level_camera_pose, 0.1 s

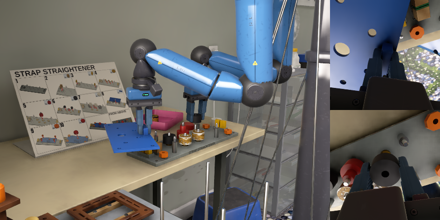R 114 332 1262, -6 99 8, 83 0 56, 43. L -60 300 996, 0 100 0, 97 0 26, 13. Base. Camera 404, 0 24 97, 100 0 0
R528583566494599508583500556043 L485575499500600500597500526013 B500500500

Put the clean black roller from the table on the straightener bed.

R528584565494599508583500556033 L485575499500600500597500526000
